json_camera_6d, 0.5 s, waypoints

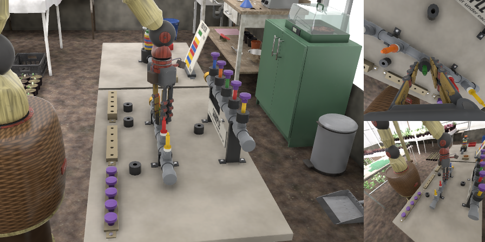R -71 -20 1319, -4 89 46, 67 37 -64, 35. Camera 697, 4 -89 -46
{"arm": {"position": [-0.071, -0.020, 1.319], "rotation": [0.738, -0.285, 0.611, 0.673, 0.367, -0.642], "gripper": 0.035}}

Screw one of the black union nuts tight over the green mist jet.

{"arm": {"position": [-0.071, -0.019, 1.318], "rotation": [0.902, -0.160, 0.400, 0.428, 0.433, -0.793], "gripper": 0.046}}
